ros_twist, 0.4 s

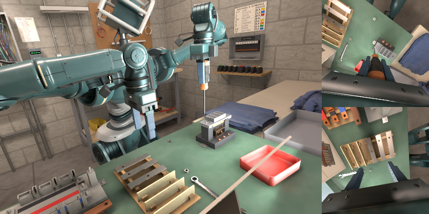R 310 -239 173, -1 3 -100, -93 36 1, 70. L 388 15 270, -1 0 -100, 0 100 0, 30. Base. Camera 643 -582 401, -58 75 -33, 81 58 -10

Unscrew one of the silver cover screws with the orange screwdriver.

right_twist: {linear: {x: -0.001, y: -0.003, z: -0.002}, angular: {x: -0.05, y: -0.02, z: 0.08}}
right_gripper: {position: 0.070}
left_twist: {linear: {x: -0.004, y: 0.031, z: 0.001}, angular: {x: 0.00, y: 0.00, z: -1.27}}
left_gripper: {position: 0.000}
cmd_vel: {linear: {x: 0.000, y: 0.000}, angular: {z: 0.000}}
